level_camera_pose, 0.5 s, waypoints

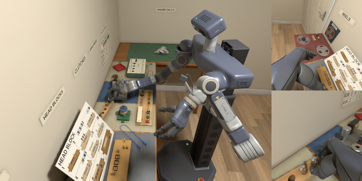R -209 909 1132, -58 77 -27, -43 0 90, 21, tips 15 22 124, 15 73 125, 7 43 74, -10 40 66, -21 39 59. L 92 555 538, -70 65 31, 20 -23 95, 96, tips 15 12 123, 21 -106 124, 4 -106 125, -13 -107 122, -28 -104 102. Base. Camera 972, 0 59 81, 100 1 0
R448727533442577473457500590021t500500500i500500500m500500500r500500500l500500500 L523639384430565531520477595096t500500500i500500500m500500500r500500500l500500500 B500500500

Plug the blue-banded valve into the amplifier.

R447728533442577473457500590009t500511500i500489500
